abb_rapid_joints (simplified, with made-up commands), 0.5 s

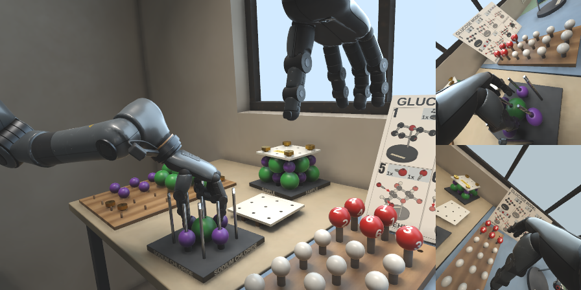R joints -5 135 -15 134 65 -21 72, 502 -340 293, 0 0 -100, 100 0 0, 96, tips 17 -13 122, 29 106 123, 6 107 125, -18 107 121. L joints 23 18 -59 103 7 -68 39, 480 -75 71, -1 -1 -100, -85 52 0, 32, tips 16 -13 124, 26 -78 125, 6 -45 64, -13 -42 57. Torso joints 735. Base. Camera 174 -570 329, 57 80 -20, 80 -59 -8
T_ROB_R: MoveAbsJ [-5.3,134.9,-15.0,133.7,65.1,-20.9,71.9], v10, fine, tool0;
T_ROB_R: g_MoveTo 96.0;
T_ROB_R: Set_thumb [16.8,-12.7,121.9];
T_ROB_R: Set_index [29.1,106.0,123.5];
T_ROB_R: Set_middle [5.6,107.0,124.6];
T_ROB_R: Set_ring [-18.0,106.8,121.1];
T_ROB_L: MoveAbsJ [22.9,18.1,-58.7,103.2,6.9,-67.5,39.1], v10, fine, tool0;
T_ROB_L: g_MoveTo 32.0;
T_ROB_L: Set_thumb [16.1,-13.0,123.8];
T_ROB_L: Set_index [26.4,-78.0,125.4];
T_ROB_L: Set_middle [5.6,-45.1,63.8];
T_ROB_L: Set_ring [-13.4,-41.7,57.4];
Set_torso [734.5];
Set_base [0.0,0.0,0.0];

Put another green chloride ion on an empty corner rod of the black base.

T_ROB_L: MoveAbsJ [23.6,18.1,-57.9,105.2,7.8,-69.9,38.8], v40, fine, tool0;
T_ROB_L: g_MoveTo 35.9;
T_ROB_L: Set_thumb [17.1,-10.6,123.8];
T_ROB_L: Set_index [27.3,-82.1,125.3];
T_ROB_L: Set_middle [5.6,-43.7,73.7];
T_ROB_L: Set_ring [-13.3,-40.5,65.7];
Set_base [0.1,0.0,0.0];
